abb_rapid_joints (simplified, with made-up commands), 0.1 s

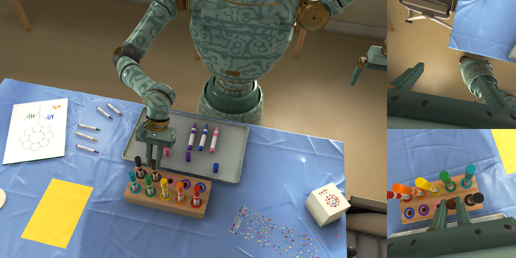R joints 80 25 -58 82 76 -105 79, 689 -167 138, 50 -1 -86, -2 -100 0, 18. L joints 26 135 -13 116 159 -91 37, 363 440 302, 0 0 -100, 0 -100 0, 110. Torso joints 228. Base. Camera 1195 73 1046, -58 -13 -80, -23 97 1
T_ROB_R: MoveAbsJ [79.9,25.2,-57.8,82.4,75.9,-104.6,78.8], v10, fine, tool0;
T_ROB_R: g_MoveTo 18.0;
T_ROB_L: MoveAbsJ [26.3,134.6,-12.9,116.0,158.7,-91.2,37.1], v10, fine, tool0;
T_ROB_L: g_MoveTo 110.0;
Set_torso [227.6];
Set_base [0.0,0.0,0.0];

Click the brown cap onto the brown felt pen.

T_ROB_R: MoveAbsJ [80.6,25.0,-57.6,82.2,76.9,-105.7,79.1], v50, fine, tool0;
T_ROB_R: g_MoveTo 0.4;
T_ROB_L: MoveAbsJ [26.4,134.7,-12.9,115.9,158.9,-91.3,37.1], v20, fine, tool0;
Set_base [0.1,0.2,0.0];
